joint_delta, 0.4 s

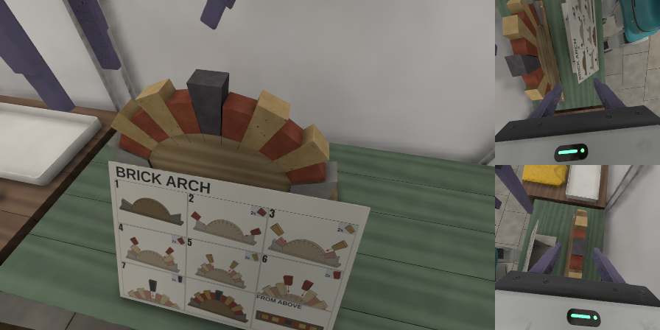R joints 121 7 -102 48 -44 80 -36, 575 42 1247, 11 50 -86, 98 -22 0, 80. L joints 134 40 -102 94 -54 103 -47, 409 188 1224, -1 -4 -100, -98 21 0, 80. Torso joints 402. Base. Head 0 49. Camera 148 0 1368, 66 0 -75, 0 -100 0

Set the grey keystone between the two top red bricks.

R582620516636518543547500 L500500500501500500500500 B500500500 E500500
